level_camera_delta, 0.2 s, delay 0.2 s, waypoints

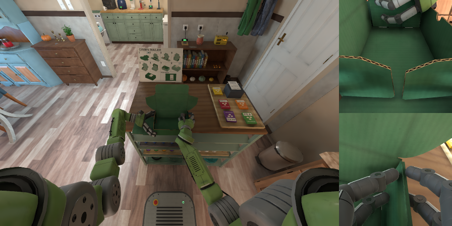R 121 620 483, 18 40 90, 93 -37 -2, 8, tips 18 -3 140, 18 21 147, -18 12 144, -18 -16 144. L -84 652 450, 95 31 -3, -3 0 -100, 126, tips 18 90 136, 18 -90 136, -18 -90 137, -18 90 136. Base. Head 0 50. Camera 1580, 0 77 64, 100 0 0

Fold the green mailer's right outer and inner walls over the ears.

R509456497498491521549t500468506i500518499m500531503r500466502 L500499499499500500499t500499500i500501500m500500500r500500500 B500500500 E500500
